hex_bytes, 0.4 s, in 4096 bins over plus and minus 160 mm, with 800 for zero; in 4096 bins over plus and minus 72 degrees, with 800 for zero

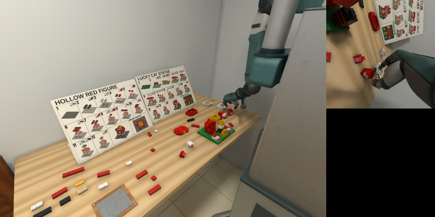R 421 469 884, 36 85 38, -72 0 69, 23, tips 15 20 124, 15 73 126, 7 43 74. Base. Camera 533, -1 47 88, 100 3 0

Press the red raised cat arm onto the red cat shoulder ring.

8C57FA937800800800C908058277F58067DD7F7800800800800800800
